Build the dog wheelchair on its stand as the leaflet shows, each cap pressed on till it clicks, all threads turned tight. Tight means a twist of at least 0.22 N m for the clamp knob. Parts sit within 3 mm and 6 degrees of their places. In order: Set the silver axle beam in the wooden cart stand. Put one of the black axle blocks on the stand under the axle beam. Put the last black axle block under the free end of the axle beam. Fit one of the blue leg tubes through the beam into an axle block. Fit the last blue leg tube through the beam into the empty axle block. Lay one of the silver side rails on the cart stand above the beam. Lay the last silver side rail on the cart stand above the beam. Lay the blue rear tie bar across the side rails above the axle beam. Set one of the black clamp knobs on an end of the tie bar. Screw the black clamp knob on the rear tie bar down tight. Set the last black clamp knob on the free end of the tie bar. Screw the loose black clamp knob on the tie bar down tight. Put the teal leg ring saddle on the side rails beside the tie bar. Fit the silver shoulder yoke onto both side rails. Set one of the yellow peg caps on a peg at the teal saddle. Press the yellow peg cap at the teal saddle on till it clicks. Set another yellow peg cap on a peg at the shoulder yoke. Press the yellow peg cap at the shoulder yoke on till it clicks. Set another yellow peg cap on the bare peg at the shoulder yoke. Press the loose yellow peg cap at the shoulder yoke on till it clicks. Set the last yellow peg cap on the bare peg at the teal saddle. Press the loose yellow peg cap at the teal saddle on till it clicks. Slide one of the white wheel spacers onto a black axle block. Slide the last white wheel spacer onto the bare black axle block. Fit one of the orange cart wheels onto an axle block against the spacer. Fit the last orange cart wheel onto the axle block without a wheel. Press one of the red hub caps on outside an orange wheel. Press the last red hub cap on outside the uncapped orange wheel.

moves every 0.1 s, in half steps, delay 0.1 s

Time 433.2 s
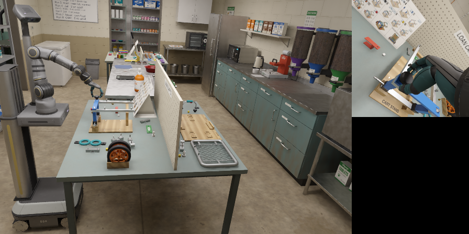C523 R366655696498600500595502530039t513513605i518565605m503565605e269582689

R503500497499362498500
R503498497501360497500
R501498497501358497500
R501500497501358497500
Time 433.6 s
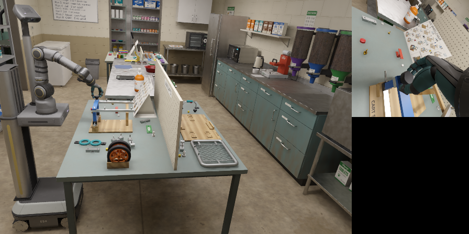C523 R366656695499600499546501589039t513513605i518565605m503565605e284582681

R501500497502358499500
R501500497500360500500e608532474
R501500497500360500500
R500500496500360500500
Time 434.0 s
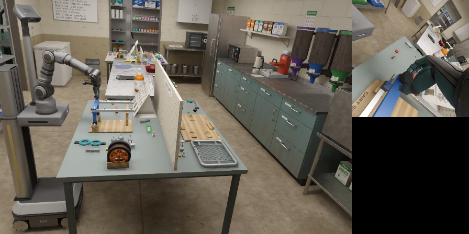C523 R366656695501600499477501597039t513513605i518565605m503565605e298585679

R500500496501364502500
R501498497501396502500
hold
R500498500500476500500
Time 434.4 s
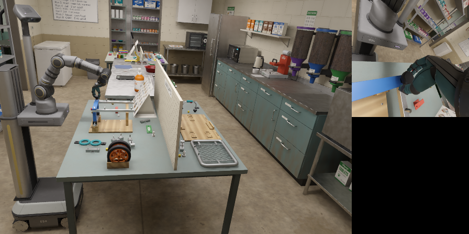C523 R366656695501600500418500557039t513513605i518565605m503565605e313592678

hold
hold
hold
Rt500505500i500496500m500496500
Ri500495500
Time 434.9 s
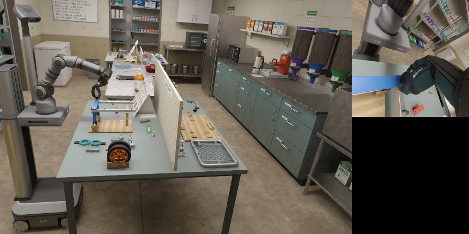C523 R366656695501600500416501555038t513514605i518564605m503565605e313592678

Rt500505500i500495500m500496500
Rt500505500i500500501m500496500
Rt499500500i500501500m500496500
Rt500502499i500497499m501500500
Rt500509498i500492498m501498499
Rt501515497i500490498m500496499
R502500499500516500500
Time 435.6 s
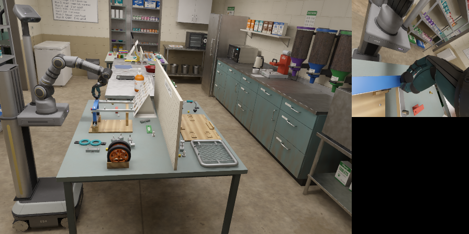C523 R366656695501600500416501555029t513519604i518560605m503561605e313592678

R500500500498558501500i499491498m500495499
R500500500499600503500i499490498
R500500500501628502500t502514497
R501500502503638501500
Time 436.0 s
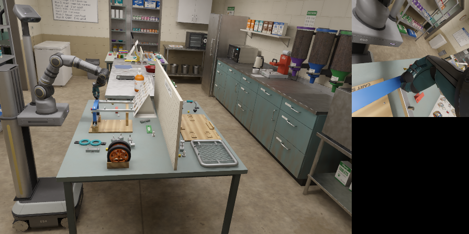C523 R366656695500600499447501585028t513519604i518560605m503560605e307588677

R501500502502642499500
R501500502500642500500t502515496
R502500499500642500500t502516496i499489498
R502500499500640500500t502518495i499488497m500495498
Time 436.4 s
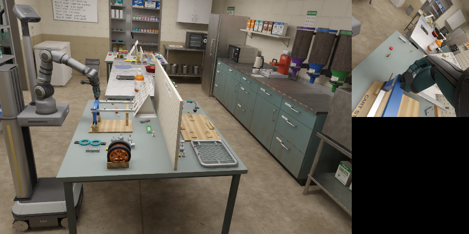C523 R366656696499600499525501597028t513519604i518560605m503560605e290582680

R502500499502640499500t502519495m500494498
R502500499502640499500
R504500498501636497500
R503500497499632498500
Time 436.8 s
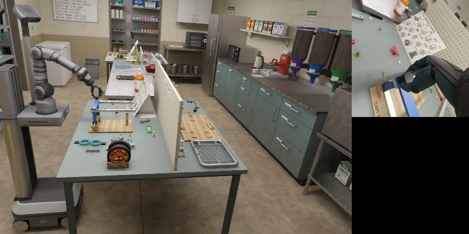C523 R366656696498600500581501558028t513519604i518560605m503560605e276581684

R506500498501630497500e449520586
R506498498501630497500
R506498498501634497500
R504500498499638498500e511564662
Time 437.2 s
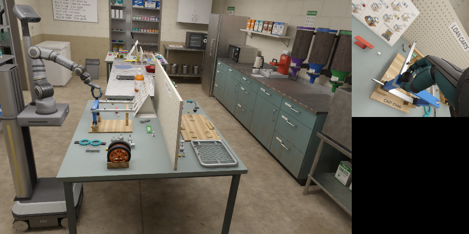C523 R366655696500600501598501480028t513519604i518560605m503560605e265586702

R503502497500642500500
R503504497500642500500
R503504497500642500500e586592623
R501504497500642500500
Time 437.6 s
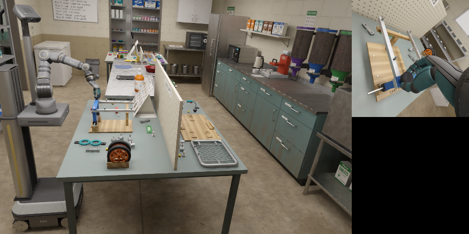C523 R366655696500600501554500416028t513519604i518560605m503560605e273599727

R500504496500644500500
R500502496500642500500
R500502496500642500500
R498502496500636500500
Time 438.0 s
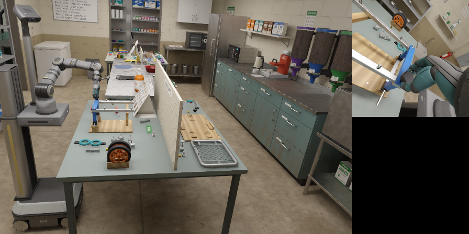C523 R366656695501600500486500401028t513519604i518560605m503560605e287609735

R499502498500602500500
R499502498500558500500
hold
R499502498502506499500
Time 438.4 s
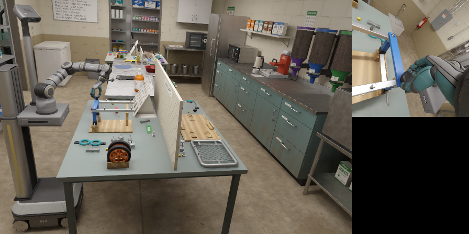C523 R366656695500600499437499423028t513519604i518560605m503560605e304616734

hold
Rt503518495
R501500497500500500500
hold
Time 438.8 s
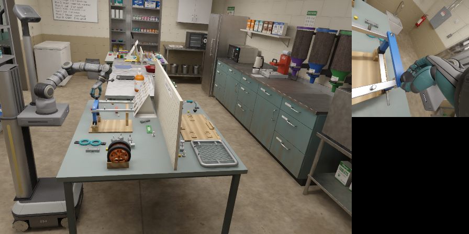C523 R366656695500600499436500423028t513519604i518560605m503560605e305616734

hold
hold
R499500498503494501500t502512497i500492498m500496499
R499502498504482500500t500503500i500498500m500499500
R500502500504446500500t500499500i500501500m500501500
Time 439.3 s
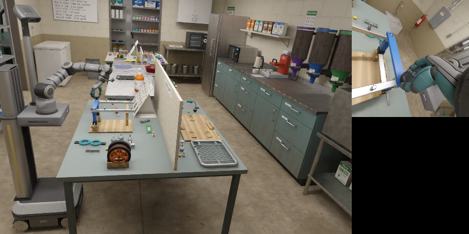C523 R366656695500600499436499423028t513519604i518560605m503560605e304616734

R500500500504406500500t500499500i500502500m500502500
R500498500503376501500t499499500i500502500m500503500
R500496500500364500500t499498500i500502500m500503500
R501498497500360500500t499497500i500503500m500503500
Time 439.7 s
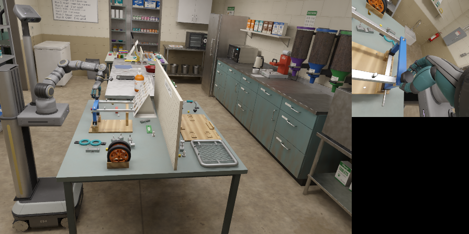C523 R366656695500600501472501404032t514517605i518562605m503562605e294612735

R502498499500358500500
R502500499500358500500t500498500
R500500500500358500500
R500500500500360500500
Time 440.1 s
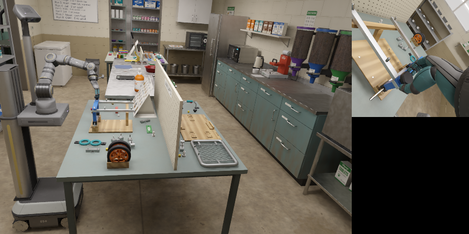C523 R366655695499600501549501413038t513514605i518565605m503564605e274600728

R500502500499360498500m501501500
R500504500499362498500
R500506500498364501500e506454352
R501506497498366501500
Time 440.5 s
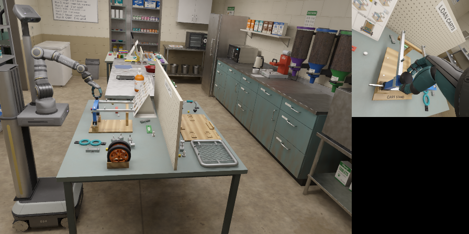C523 R366655696499600501599501484039t513514605i518565605m504565605e265584696

R503506497497366499500
R503502497499364498500
R503500497499362498500
R503498497501360497500
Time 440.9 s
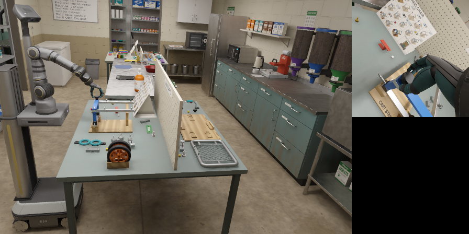C523 R366656696498600499583502556039t513514605i518565605m504565605e275581684

R503498497501358497500
R501498497501358497500
R501500497502358499500
R499500498500360500500
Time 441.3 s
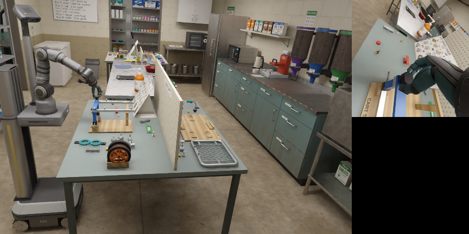C523 R366656695501600498517501599039t513514605i518565605m504565605e293583680

R500500496501360502500
R501500497501360502500
R501500497501364502500
R501500497501396502500
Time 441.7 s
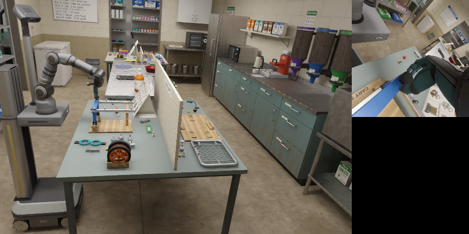C523 R366656695501600500441501581039t513514605i518565605m504565605e309590679

R500498500500440500500
R499498498
hold
hold
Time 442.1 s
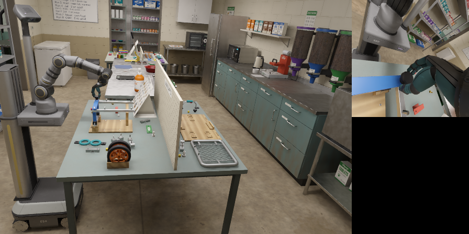C523 R366656695501600500416501555039t513514605i518565605m504565605e313592680

hold
Rt500505500i500495500m500496500
Rm500495500
Rt500505500i500495500
Rt499500500i500495500m500496500
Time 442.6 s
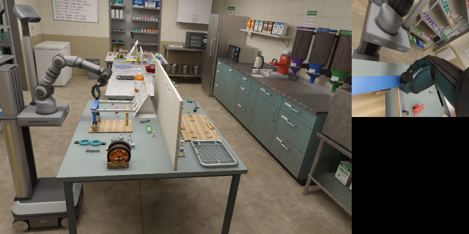C523 R366656695501600500416501555033t513516605i518561605m504562605e313592680

Ri500499500m500496500
Rm500495500
Rt500507499i500495499m500499500
Rt501514497i499491498m500499499
R502500499500516500500t501516497i499490498m500498499
R502500499499556503500i499490498m500496499
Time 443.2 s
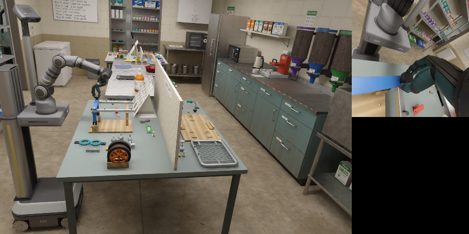C523 R366656695501600500417501555029t513518604i518559605m504559605e313591680

R501500502499598503500m500495499
R501500502501628502500i499489497
R501500502503638501500t502515496
R501500502502642499500t502516496
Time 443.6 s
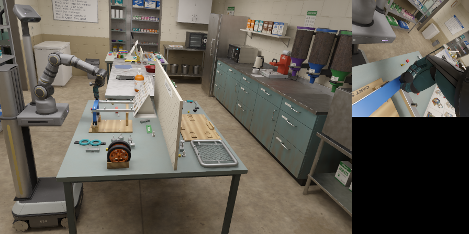C523 R366656695500600499456501590028t512518605i518558605m503559605e307588679

R502500499502642499500
R502498499502642499500t502518496i500489497m500495498
R502500499502640499500t502519495i500488497
R502500499500640500500t503520495i499487497
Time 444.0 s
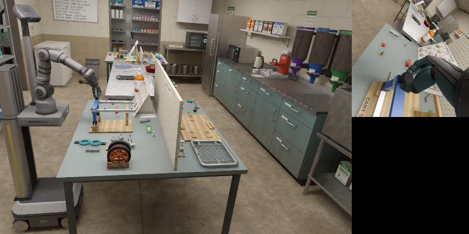C523 R366656696500600500543500590028t512518604i518558605m503559605e285582681

R502500499500638500500i499487496m500494498
R504500498502634499500e410506539
R504498498501628497500
R504498498501624497500
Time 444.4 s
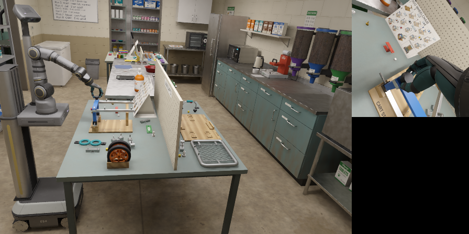C523 R366656696499600500594501535027t512519604i518559605m503559605e269582687

R504498498499624498500
R504498498501628497500
R504498498499634498500e507548648
R504500498499640498500
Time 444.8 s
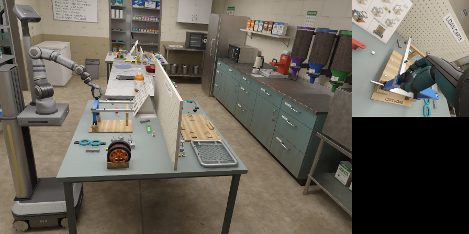C523 R366655695500600500594500465027t512519604i518558605m503559605e265587705

R504502498500642500500
R504504498500644500500e580582629
R503504497500642500500
R501502497500642500500
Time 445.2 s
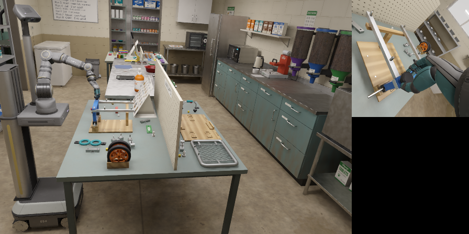C523 R366656695500600500540500408027t512519604i518558605m503559605e276599727

R500502496500642500500
R500502496500642500500
R498502496500640500500
R499502498500610500500
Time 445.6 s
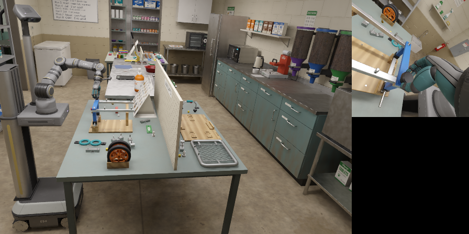C523 R367656695501600500471500404027t512519604i518558605m503559605e291608734

R499500498500566500500
hold
hold
hold
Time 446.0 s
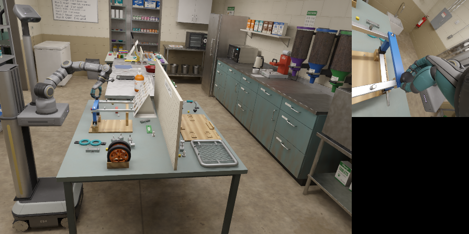C523 R366656695500600499437500423027t512519604i518558605m503559605e304614732

hold
R499500498503496501500t502513497i499491498m501496499
R499500498503486501500t500503500i500498500m500499500
R499500498503448501500t500499500i500501500m500501500
R499500498502406499500t500499500i500501500m500502500
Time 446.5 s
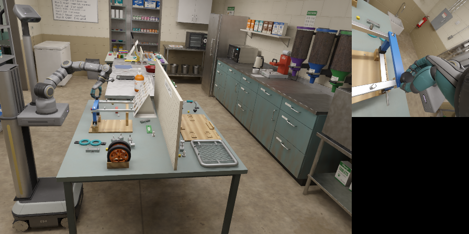C523 R366656695500600500439500420029t513517605i518559606m503559605e304613732

R499498498502376499500t500498500i500502500m500502500
R499498498500362500500t499498500i500502500m500503500
R499498498498358501500t499496500i500505500m500504500
R500498500498358501500t500498500
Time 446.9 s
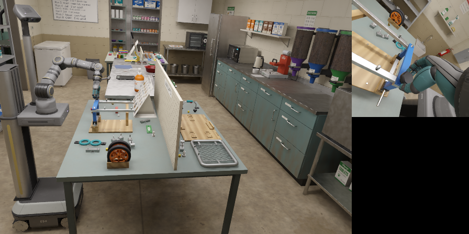C523 R366656695500600501511501401036t513514605i518563606m503563605e283604732

R500500500498358501500
R500500500500360500500
R500502500500360500500i499500500
R500502500500360500500
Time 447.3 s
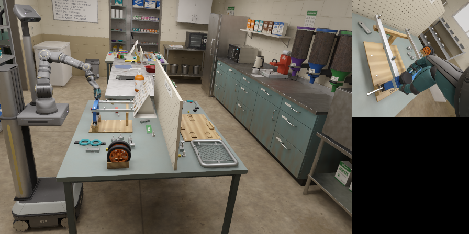C523 R366655695500600500573501432039t513513605i518566606m503565605e270594720

R500504500500364500500
R502506499498368501500
R501506497498372501500
R501506497497372499500
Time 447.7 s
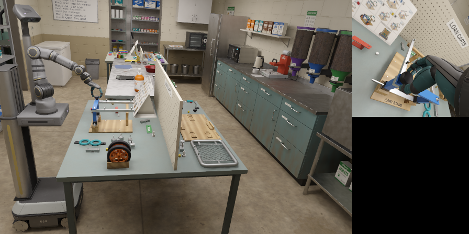C523 R366656696499600500599501511039t513513605i517565606m503565605e267583690

R501502497499370498500
R503500497499366498500
R503498497501362497500
R503498497501358497500
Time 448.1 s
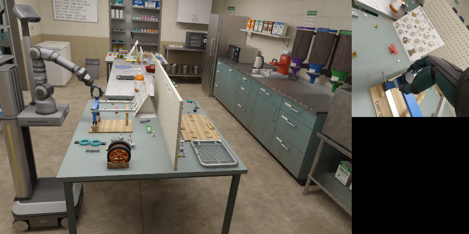C523 R366656696499600499566502575039t513513605i517565606m503565605e278581682

R503498497501358497500
R501498497502358499500
R501500497500360500500e612532488
R499500498501360502500
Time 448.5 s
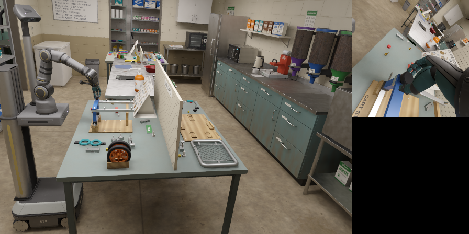C523 R366656695501600499491501600039t513513605i517565606m503565605e297584681

R501500497501360502500
R501500497501360502500
R501500497501388502500
R499498498501432502500
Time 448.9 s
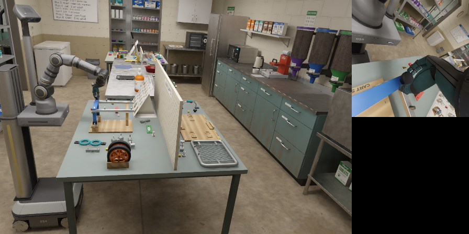C523 R366656695501600500424501565039t513513605i517565606m503565605e312591680

R499498498
R499498498500492500500
hold
hold
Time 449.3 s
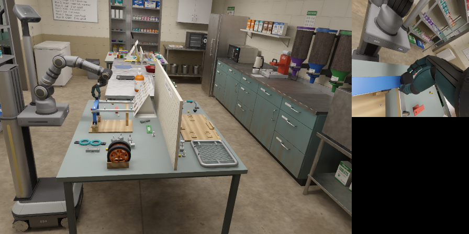C523 R366656695500600500416500555039t513513605i517565606m503565605e313592681

Rt500504500i500496500m500497500
Rt500506500i500494500m500495500
Ri500494500
Rt500505500i500494500m500495500
R500500500t500501500i500498500m501500500
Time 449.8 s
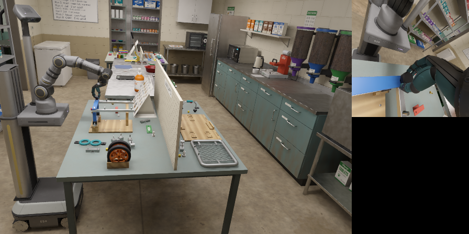C523 R366656695500600500416500555030t513517605i517559606m503560605e313592681

Rt500508498i500495498m501498499
Rt501516496i500490497m500496498
Rt501521494i500488496m500494498
R500500500500510500500
R500500500500548500500i499488497m500494499
R501500502500592500500t502519495
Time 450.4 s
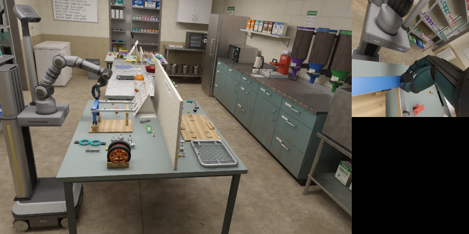C523 R366656695500600500418500557027t513519604i518558605m503560605e312591680

R501498502500624500500
R502498504500636500500
R501500502500640500500
R503500501500642500500
